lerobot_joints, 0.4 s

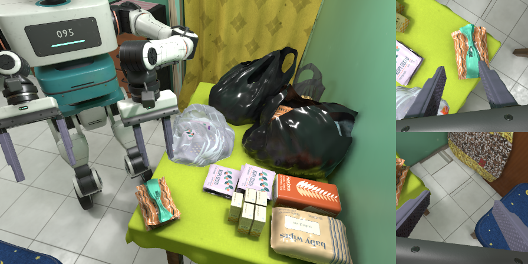R joints 97 43 -92 126 -124 88 88, 510 -154 198, 64 -5 -77, -7 -100 0, 106. L joints 88 17 -69 68 -109 98 43, 609 100 200, 22 -2 -98, -8 -100 0, 56. Torso joints 266. Camera 1024 -28 674, -63 38 -67, 50 87 2
{"right_j1.pos": 97.0, "right_j2.pos": 43.0, "right_j3.pos": -92.1, "right_j4.pos": 126.3, "right_j5.pos": -124.3, "right_j6.pos": 87.6, "right_j7.pos": 88.4, "right_grip.pos": 83, "left_j1.pos": 87.6, "left_j2.pos": 16.7, "left_j3.pos": -69.3, "left_j4.pos": 68.3, "left_j5.pos": -108.7, "left_j6.pos": 98.3, "left_j7.pos": 43.0, "left_grip.pos": 43, "t1.pos": 265.6}

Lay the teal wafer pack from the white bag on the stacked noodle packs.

{"right_j1.pos": 97.0, "right_j2.pos": 43.0, "right_j3.pos": -92.1, "right_j4.pos": 126.3, "right_j5.pos": -124.3, "right_j6.pos": 87.6, "right_j7.pos": 88.5, "right_grip.pos": 83, "left_j1.pos": 90.0, "left_j2.pos": 20.9, "left_j3.pos": -67.1, "left_j4.pos": 74.7, "left_j5.pos": -105.4, "left_j6.pos": 103.5, "left_j7.pos": 45.0, "left_grip.pos": 43, "t1.pos": 265.5}
